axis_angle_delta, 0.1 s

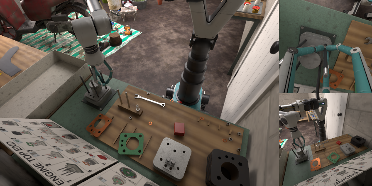R 411 -445 91, 0 1 -100, 43 90 0, 6, tips 0 -11 199, 8 4 198, -6 6 198. Base. Camera 846 -63 662, -57 -25 -78, -32 94 -7

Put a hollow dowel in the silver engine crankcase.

position: 0.0 0.0 -0.3; rotation: -0.95 -0.27 -0.14 0.1; gripper: 0.7; thumb: 0.0 -0.1 0.0; index: 0.0 -0.1 0.0; middle: 0.0 -0.1 0.0
base: 0.0 0.0 0.0
